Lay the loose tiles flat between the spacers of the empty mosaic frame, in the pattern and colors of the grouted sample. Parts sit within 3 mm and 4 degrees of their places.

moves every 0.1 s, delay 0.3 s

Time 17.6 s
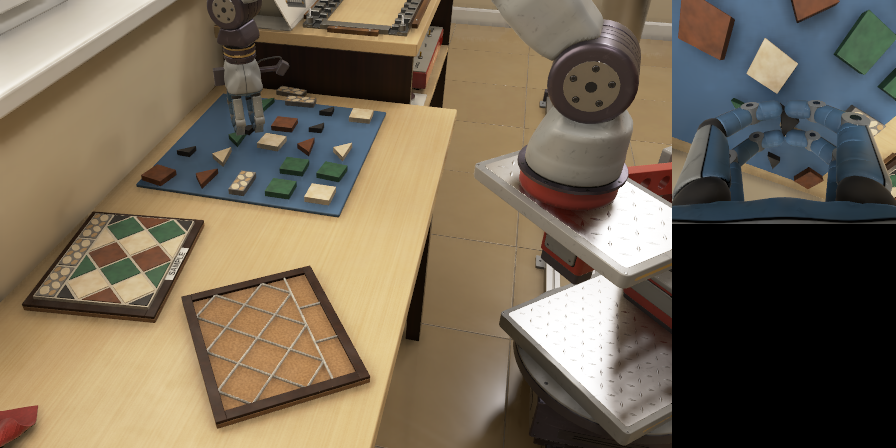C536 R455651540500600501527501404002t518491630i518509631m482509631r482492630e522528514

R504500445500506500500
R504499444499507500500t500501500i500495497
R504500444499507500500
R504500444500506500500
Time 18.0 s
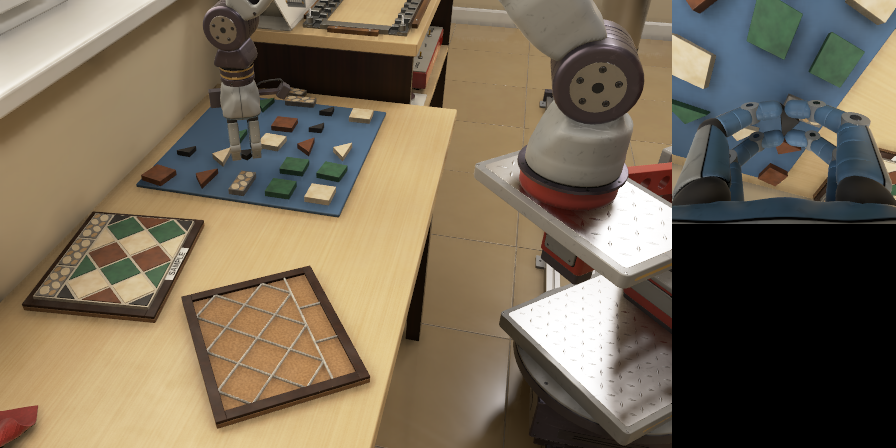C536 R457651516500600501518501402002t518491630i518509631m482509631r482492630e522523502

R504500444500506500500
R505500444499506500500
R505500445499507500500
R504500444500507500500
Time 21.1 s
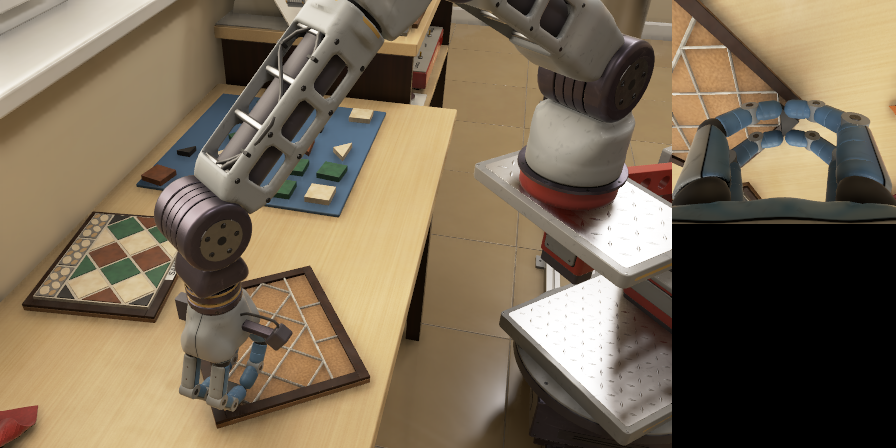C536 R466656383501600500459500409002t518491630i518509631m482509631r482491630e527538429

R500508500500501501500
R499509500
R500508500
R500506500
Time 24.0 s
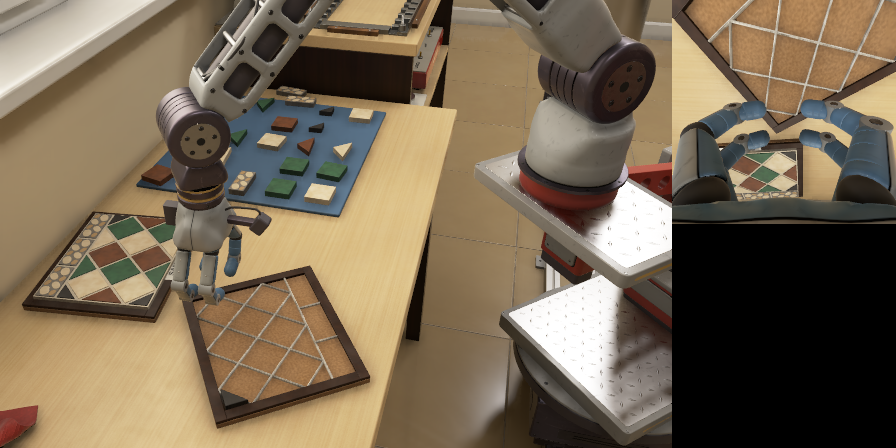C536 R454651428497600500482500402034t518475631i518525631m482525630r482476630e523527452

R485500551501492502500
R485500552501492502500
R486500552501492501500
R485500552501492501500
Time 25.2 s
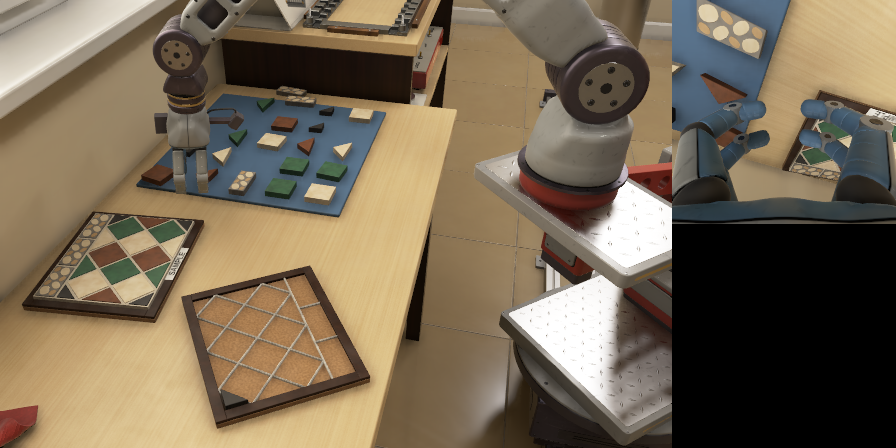C536 R435651496492600502519503402034t518475631i518525631m482525630r482475630e515529488

R485501552501492501500
R486503550502492501500
R487505547502492501500
R489509538501492501500
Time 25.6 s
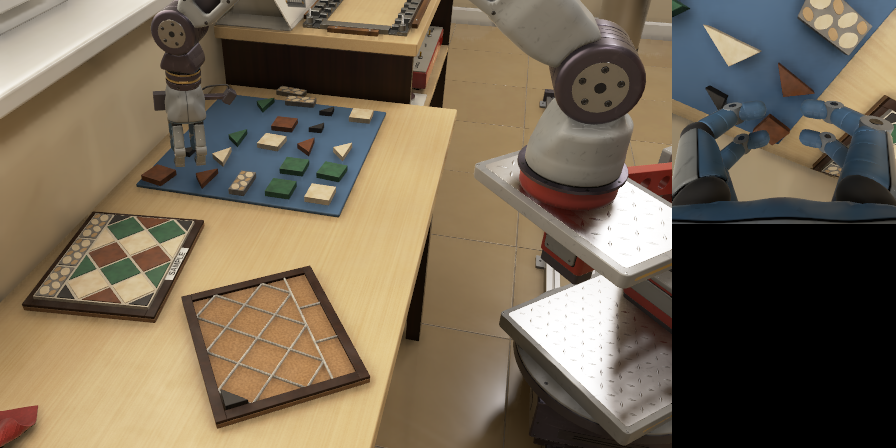C536 R429651519490599502531505405034t518475631i518525631m482525630r482475630e512534499

R492512528501492501500
R496513515501494501500
R498509506501496501500
R499505501501498500500
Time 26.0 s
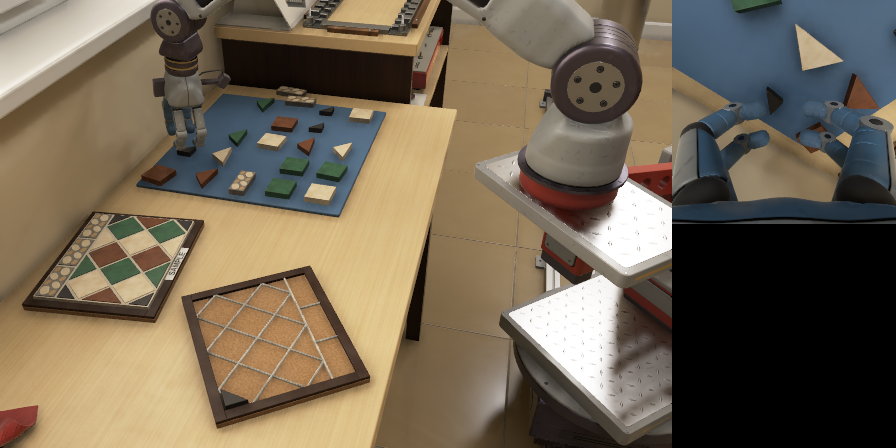C536 R424654537488599503542507410034t518475631i518525631m482525630r482475630e509543510

hold
hold
hold
hold
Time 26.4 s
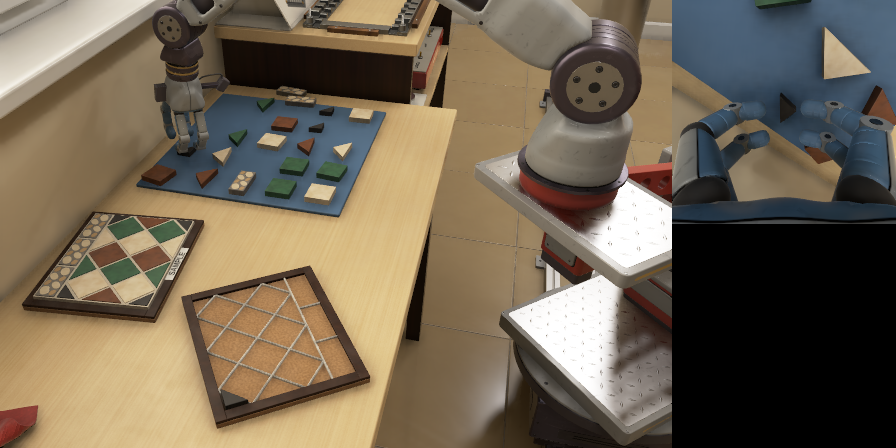C536 R423657540488599503547509412034t518475631i518525631m482525630r482475630e508546512

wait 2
R500502501500501500500t500505500i500496500m500497500r500503500
R500504502500502500500t500506500i500495500m500495500r500505500
R500506502500502500500t500505500i500495500m500495500
R500506502499502500500t500503500i500495500m500495500r500505500
R500507501i500495500m500495500r500505500
R500508501500501500500t500502500i500496500m500495500r500505500
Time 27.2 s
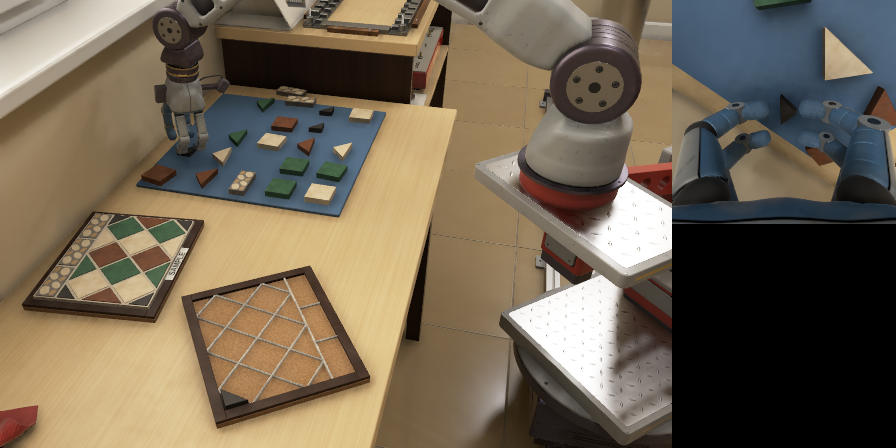C536 R423658540488599504545509411027t518479631i518522631m482522630r482478630e507547512

R500508500t500503500m500497500r500503500
R500506500t500500499i500498499
Rt500502498i500494498m500495498r500504498
Rt500501500i500499500m500499500r500500501
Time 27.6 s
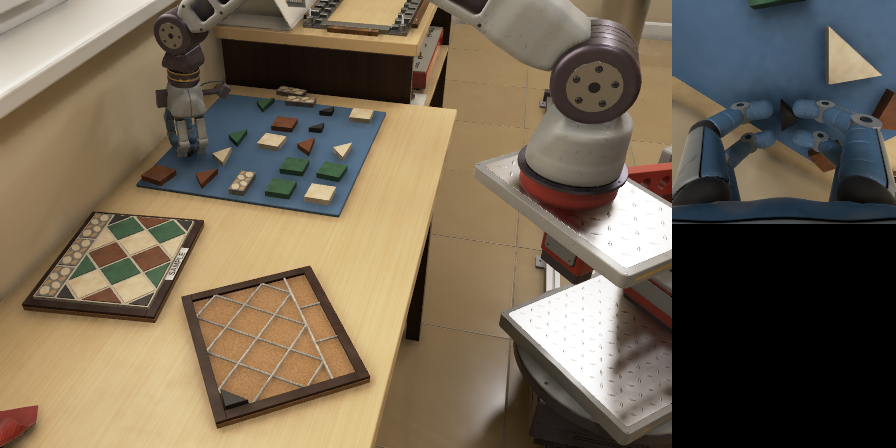C536 R423661541488599503544508410019t518482631i518517631m482517630r482483630e507549513

Rt500502500i500498499m500498499r500502499
Rt500501501i500503501m500502501r500498501
Ri500499501m500499501r500501501
Rt500504500i500496501m500496501r500504501
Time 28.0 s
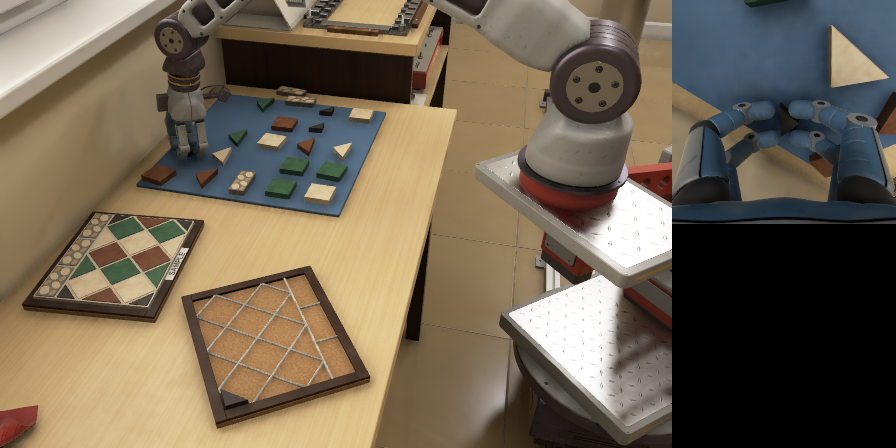C536 R423663541488599503543508410012t518485630i518513630m482513630r482486630e506550513

Rt500505500
Rt500505500i500495500m500495500r500505500
Rt500504500i500495500m500495500r500505500
Rt500499500i500500499m500495500r500503500
Rt500501499i500496498m500497498r500503498
Rt500503497i500494495m500495495r500506495
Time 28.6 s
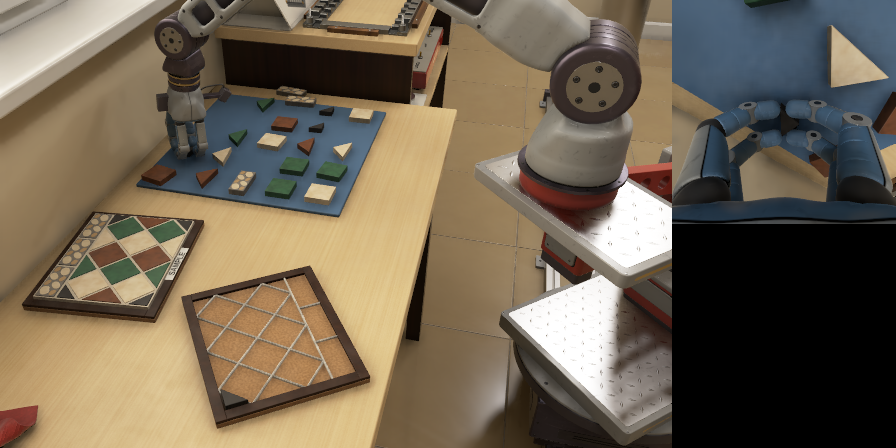C536 R423663541488599503543508410004t518489631i518510631m482509631r482490631e506550513

Rt500503498i500495497m500496496r500505496
Rt500502499
Rr500504498
hold
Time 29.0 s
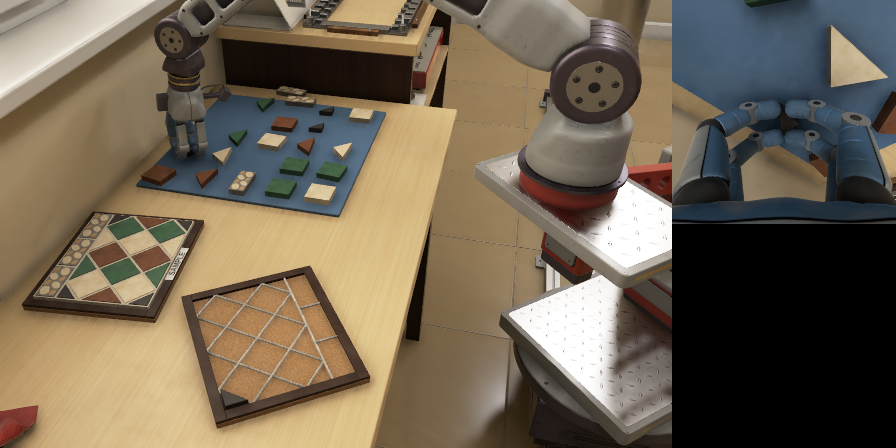C536 R423663541488599503543508410003t518490630i518509631m482508631r482491631e506550513

hold
R500498500
R500495500
R500490501
R502486503
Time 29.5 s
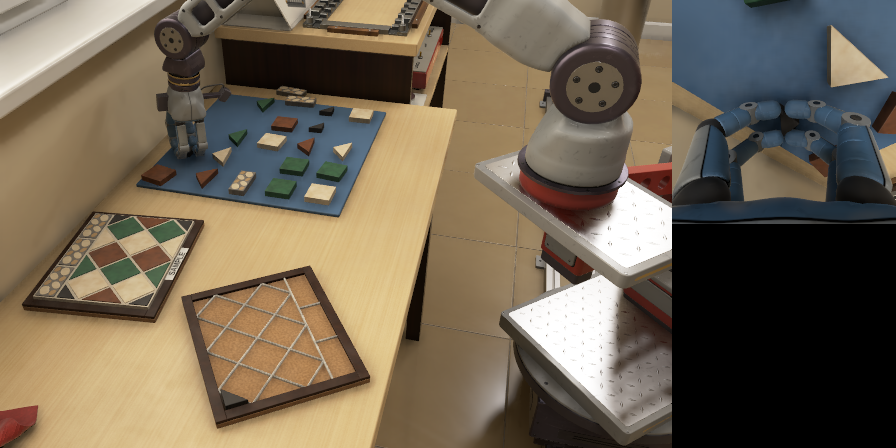C536 R423663541488599503543508410003t518490630i518509631m482509631r482491630e506550513

R505481509
R510478516
R518482528
R523488537
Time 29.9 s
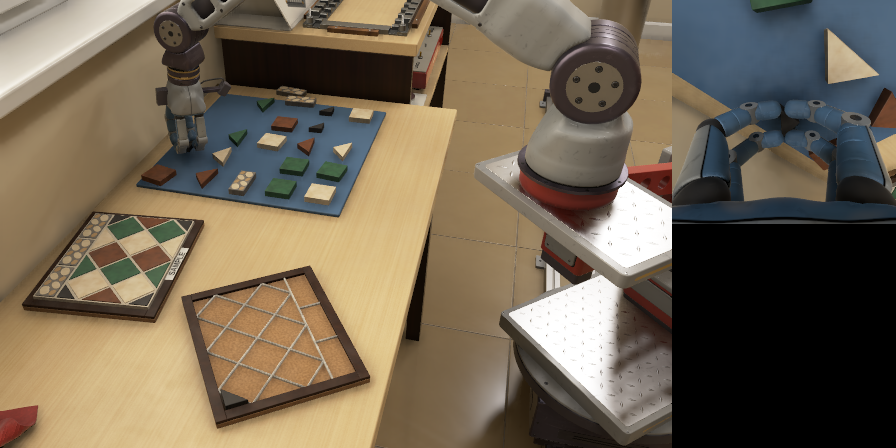C536 R424659541488599503543508410003t518490630i518509631m482509631r482491630e507547513

R526496542
R526501542m500495497r500503499
R526507541
R525511539
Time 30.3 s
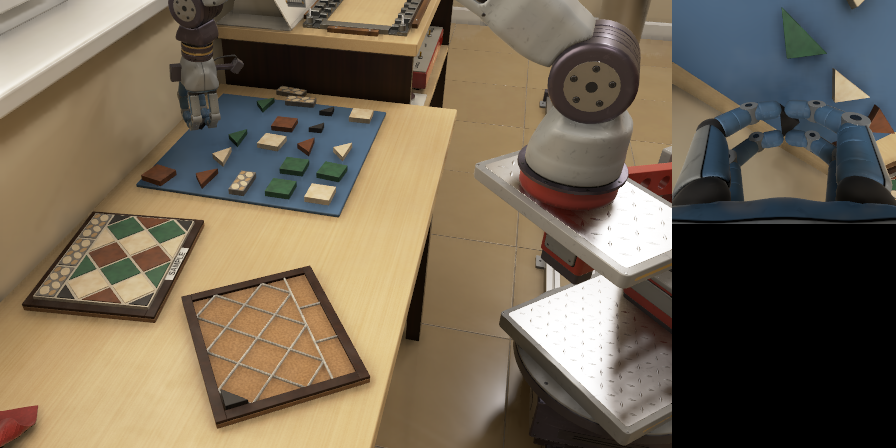C536 R431651553488599503543508410003t518490630i518509631m482509631r482491630e513541518

R519515532
R513518522
R507516511
R503510504
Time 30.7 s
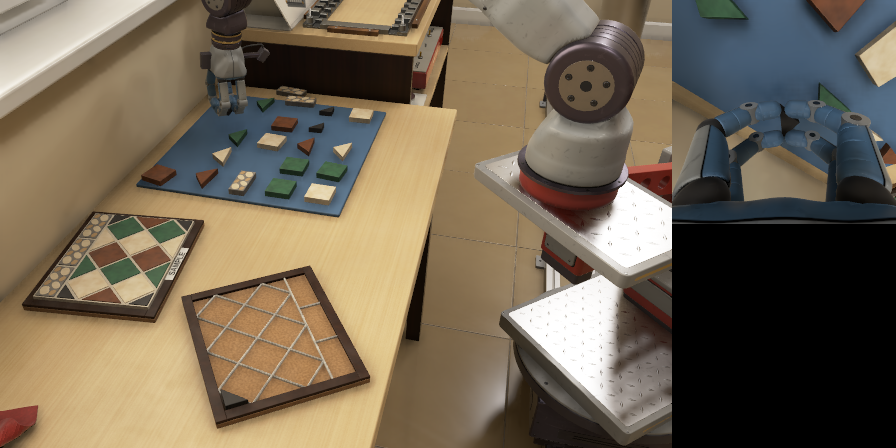C536 R442654570488599503543508410003t518490630i518509631m482509631r482491630e518541528

R501505500
hold
hold
hold
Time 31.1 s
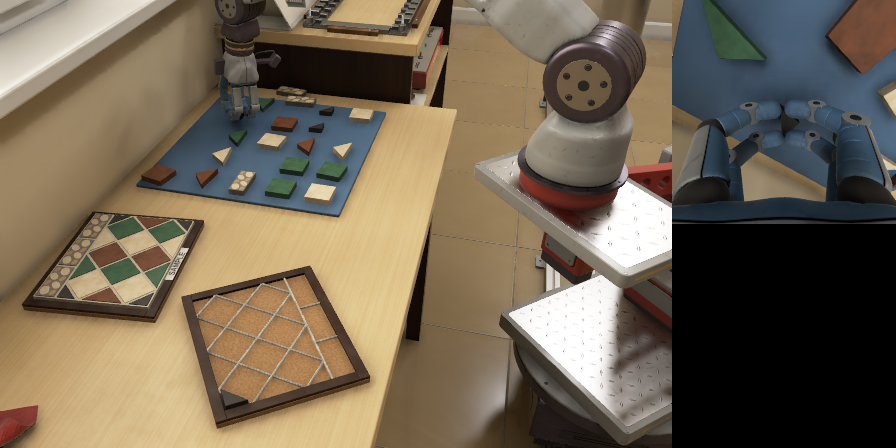C536 R446660576488599503543508410003t518490630i518509631m482509631r482491630e519544533

R499503500
R499505500
R500506500
R500504500500500501500
hold
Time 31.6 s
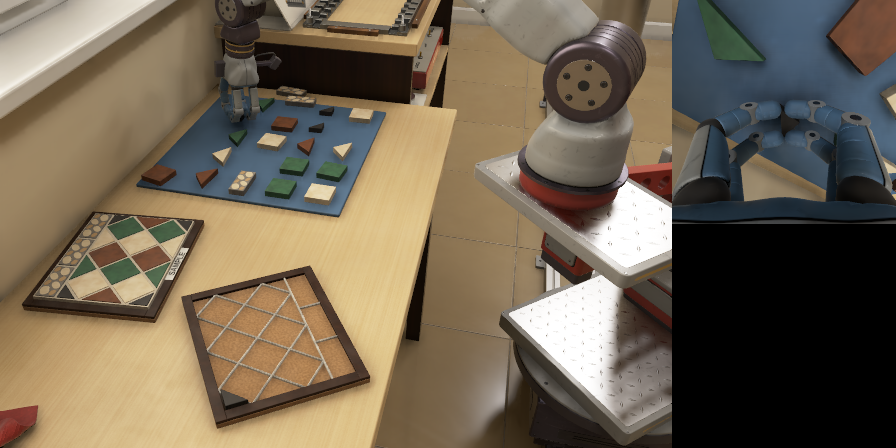C536 R446661576488599503543508410003t518490630i518509631m482509631r482491630e518544533

hold
Rt500501499i500497498m500496497r500502499
Rt500501500i500499499m500499499r500501500
Rt500499500i500501500m500501500r500499500
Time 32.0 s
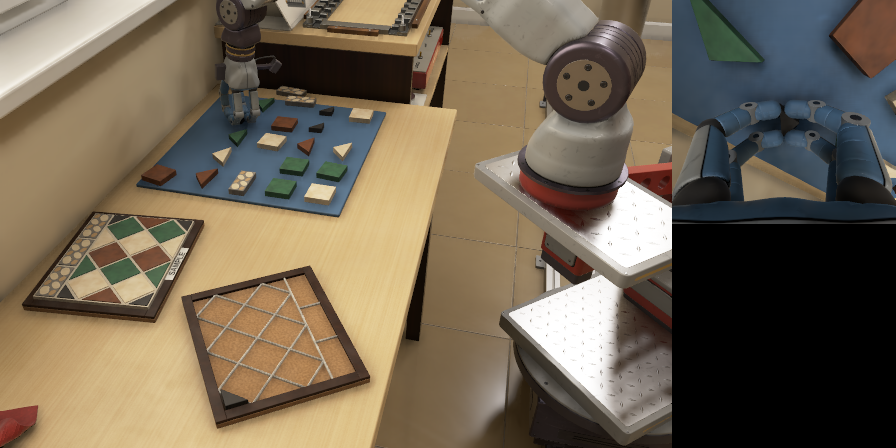C536 R445663576487599503543508410003t518490630i518509631m482509631r482491630e518545533

hold
Rt500499500i500501500m500501500r500499500
Rt500499500i500501500m500502500r500498500
Rt500497500i500503500m500504500r500496500
Rt500493500i500507500m500508500r500493500
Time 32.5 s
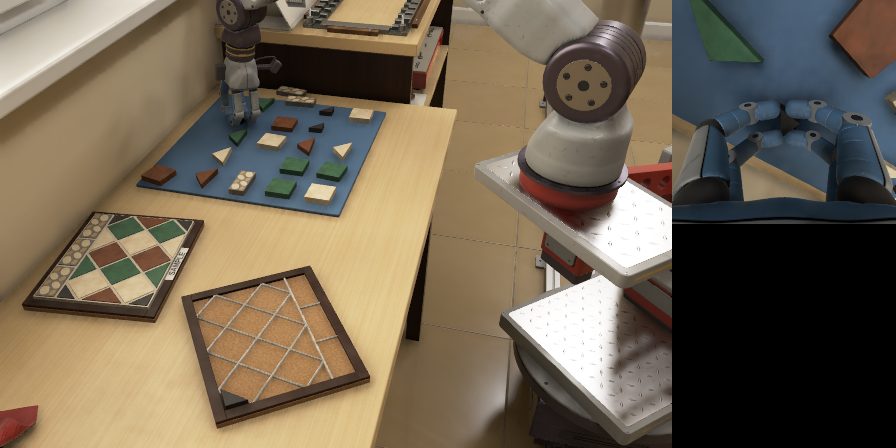C536 R446663576488599503543508410005t518489630i518510631m482509631r482491630e518545533

Rt500491500i500510500m500510500r500490500
Rt500489501i500512500m500511500r500489500
Rm500508500r500491500
Rt500496501m500505500
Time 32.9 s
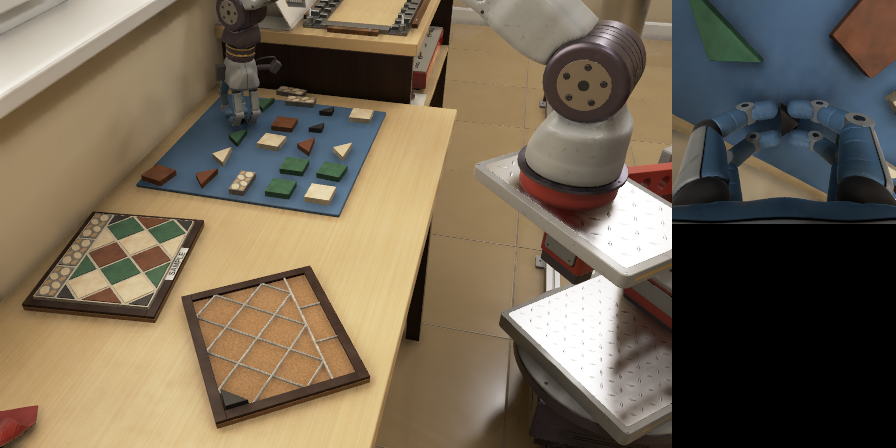C536 R445663576487599503543508410012t518485630i518513631m482513631r482487630e518545533

Rt500499500
Rt500500499
hold
hold
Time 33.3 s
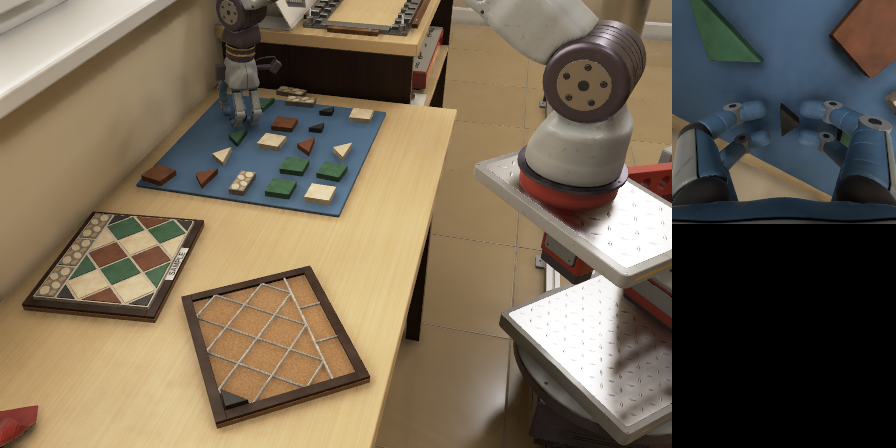C536 R445663576487599503543508410034t518474631i518524631m482524631r482475630e518545533

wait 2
R500495500499500497500
R499489500498500494500
R499487500498500492500
R500489501498500492500
R500493501499500495500
R500498500500500497500
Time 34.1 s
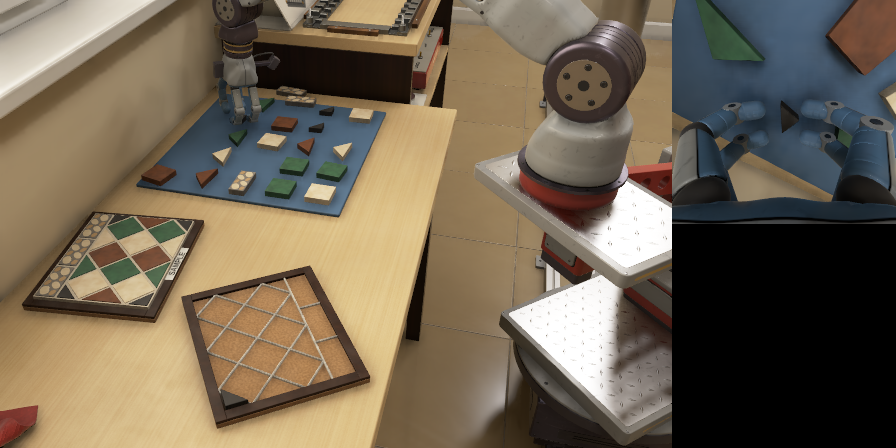C536 R445660576492600502544505410034t518475630i518525631m482525631r482475630e517546533

hold
R500500500
hold
hold
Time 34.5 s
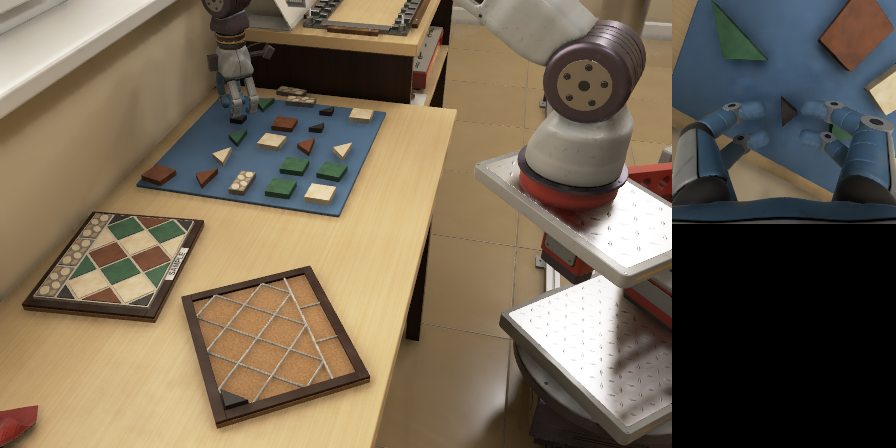C536 R446657576500600500544500410034t518475630i518525631m482525631r482475630e516548533

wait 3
R500504500t500504500i500496500m500496500r500503500
R500508500t500506500i500495500m500495500r500507500
R499510500i500495500m500495500r500510500
R499509500i500495500m500495500r500505500
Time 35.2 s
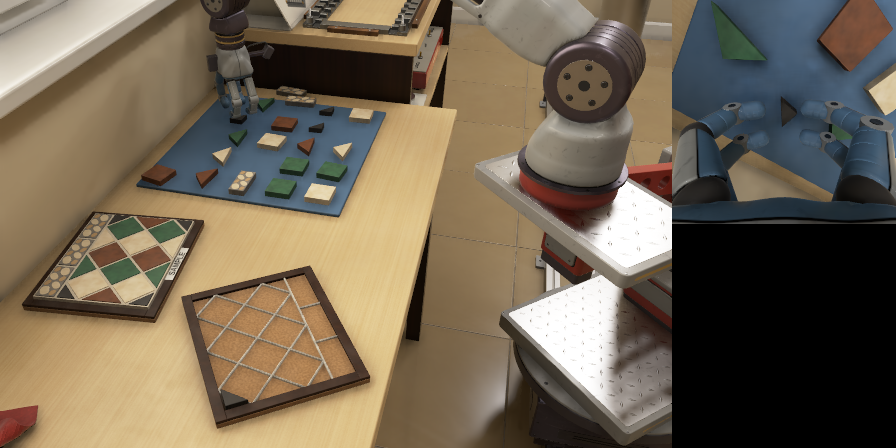C536 R446657576500600500544500410034t518475630i518525631m482525631r482475630e516548533

R500508499t500502500i500495500m500495500r500504500
R500505500t500502500i500496500m500496500r500502500
R500502500t500503500
Rt500501500r500501500
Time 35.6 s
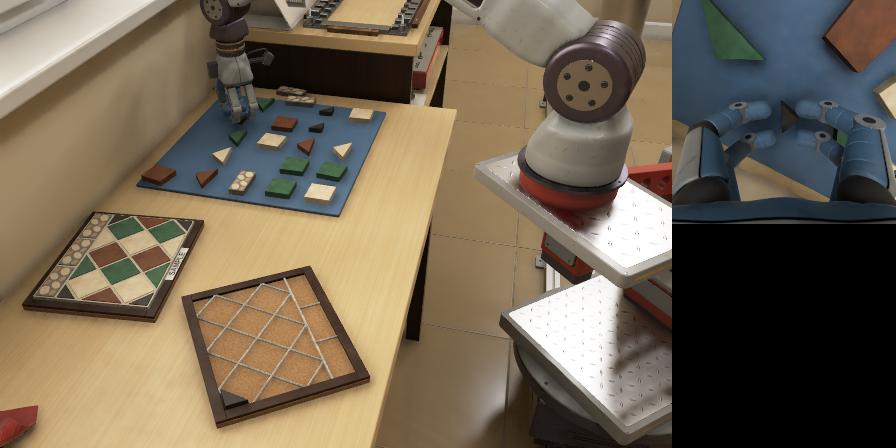C536 R446661576500600500544500410022t518481630i518519631m482519631r482483630e515551533

Rt500501499i500496498m500496498r500504498
Rt500501500i500499500m500499500r500501500
Ri500499500m500499500r500501500
Ri500500501m500500501r500500501
Rt500504501i500496501m500496501r500504501
Rt500505500i500495500m500495500
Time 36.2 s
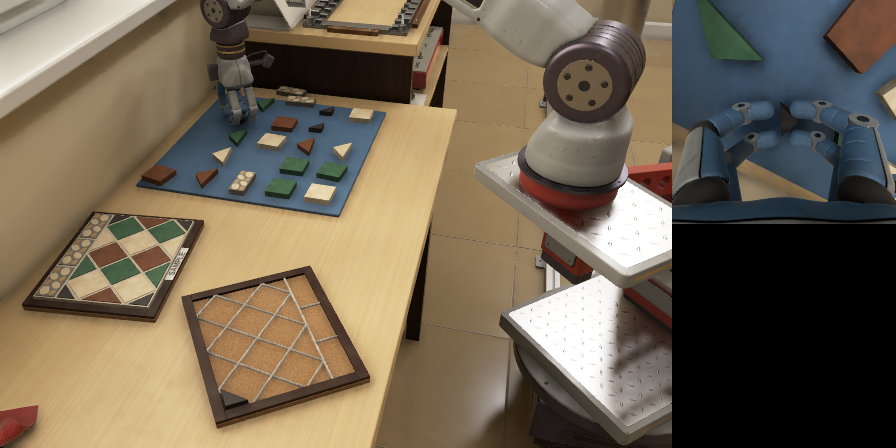C536 R446662576500600500544500410014t518484630i518514630m482514630r482486630e515551533

Rt500505500i500495500m500495500r500505500
Rt500505500i500495500m500495500r500505500
Rt500504500i500495500m500495500r500505500
Rt500499499i500499499m500499499r500501499
Rt500501498i500496497m500496497r500504497
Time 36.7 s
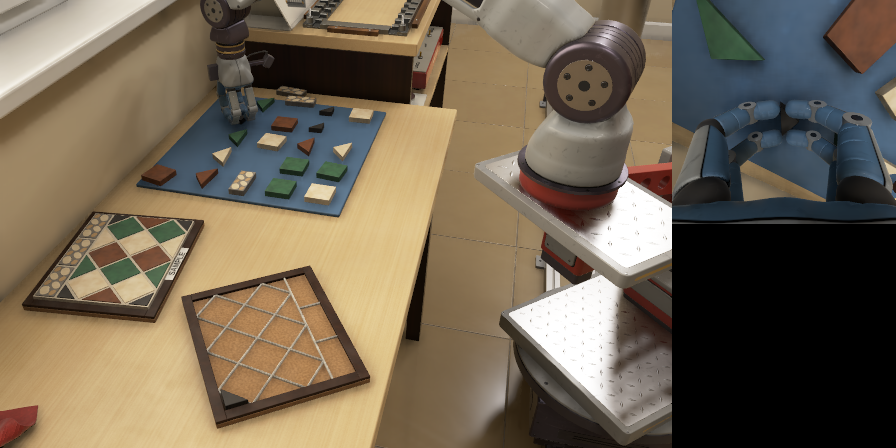C536 R446662576500600500544500410004t518489631i518509631m482509631r482491631e515551533

Rt500503497i500493495m500493495r500507495
Ri500494496r500506496
hold
hold
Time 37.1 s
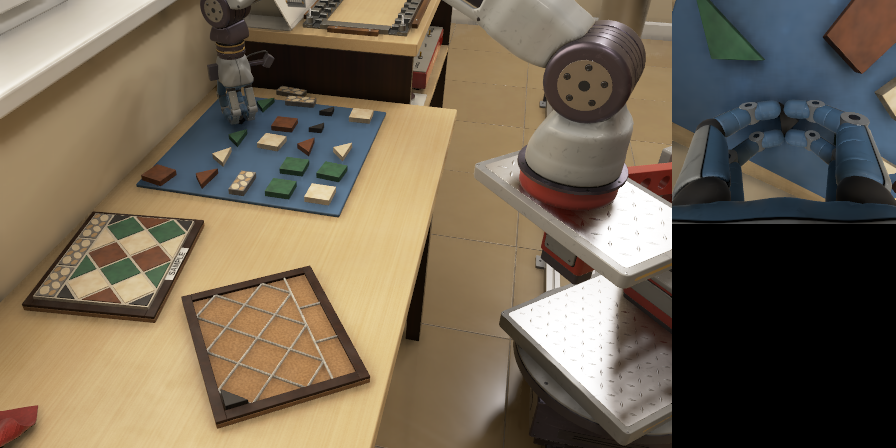C536 R446662576500600500544500410002t518490630i518508631m482509631r482492631e515551533

R500498500
R500495500t500503499
R500490499
R500486497
R500482489500505500500
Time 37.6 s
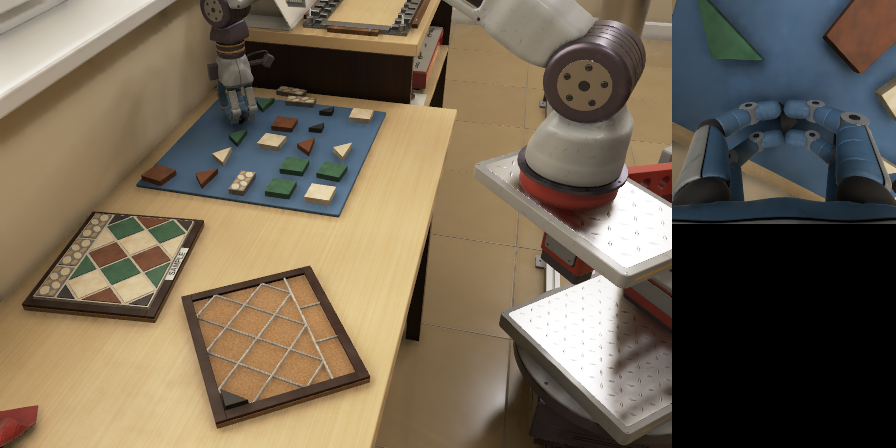C536 R446662576500600500544500410002t518490630i518508631m482509631r482492630e515551533

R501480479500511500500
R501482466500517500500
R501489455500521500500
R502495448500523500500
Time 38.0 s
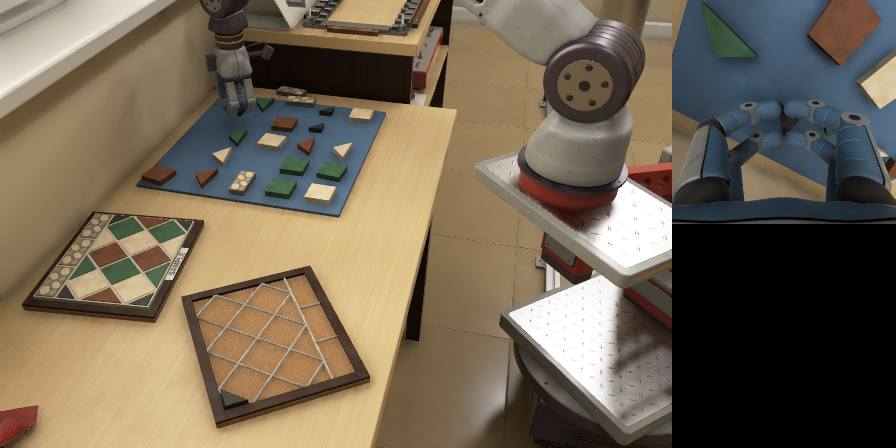C536 R446655573500600500539500408002t518490630i518508631m482509631r482491631e516547531

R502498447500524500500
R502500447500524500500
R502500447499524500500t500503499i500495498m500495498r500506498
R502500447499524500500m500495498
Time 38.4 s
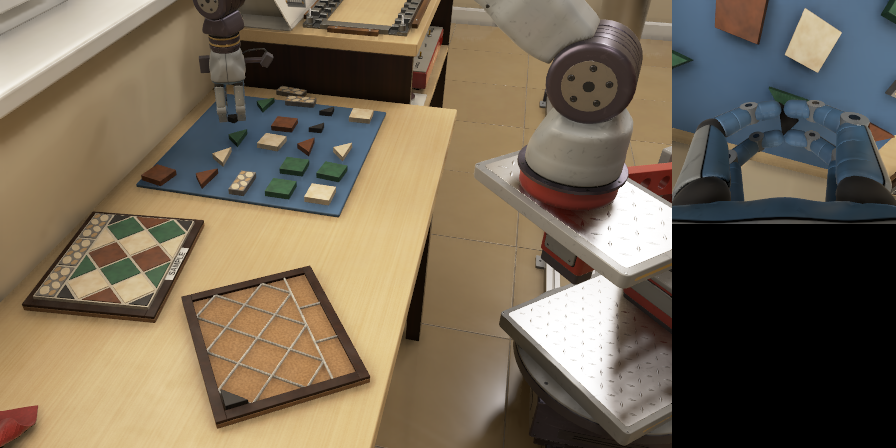C536 R446651553500600501508501400001t518490630i518508631m482508631r482492630e518537521

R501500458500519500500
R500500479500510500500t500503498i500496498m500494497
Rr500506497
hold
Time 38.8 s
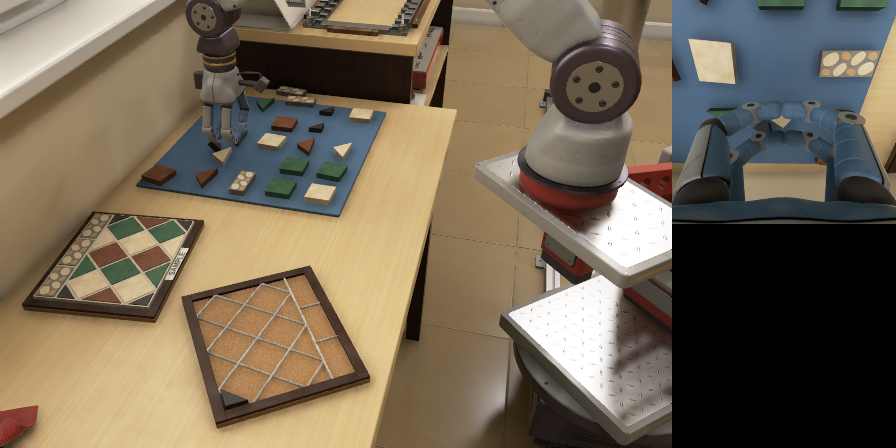C536 R447651530500600500473500404000t518492630i518504629m482506630r482494630e518530509

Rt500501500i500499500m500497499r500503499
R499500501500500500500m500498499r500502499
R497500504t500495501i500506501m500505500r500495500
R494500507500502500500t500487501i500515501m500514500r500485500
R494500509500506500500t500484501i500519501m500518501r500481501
